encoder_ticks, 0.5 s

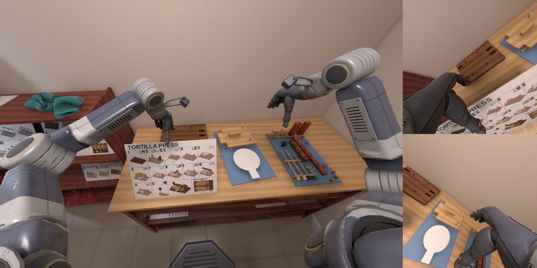R joints 63 80 -49 98 66 -98 21, 504 -338 415, 0 0 -100, 100 0 0, 96, tips 15 -12 123, 21 106 124, 4 106 125, -13 107 122, -28 104 102. L joints 28 85 -75 85 65 -92 53, 540 99 306, -26 0 -97, -97 0 26, 96, tips 15 12 123, 23 -106 124, 6 -106 125, -10 -40 66, -21 -39 59. Torso joints 721. Base. Camera 115 -8 733, 70 -6 -72, -9 -100 0
2762,2953,1488,3162,2801,938,2291,96,15,-12,123,21,106,124,4,106,125,-13,107,122,-28,104,102,2362,3012,1199,3019,2786,1000,2657,96,15,12,123,23,-106,124,6,-106,125,-10,-40,66,-21,-39,59,721,0,0,2048

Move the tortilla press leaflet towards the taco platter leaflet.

2762,2953,1488,3162,2801,938,2291,96,15,-12,123,21,106,124,4,106,125,-13,107,122,-28,104,102,2379,2957,1167,3059,2743,1027,2683,63,15,-9,124,24,-82,125,6,-84,125,-10,-40,66,-21,-39,59,721,0,0,2048
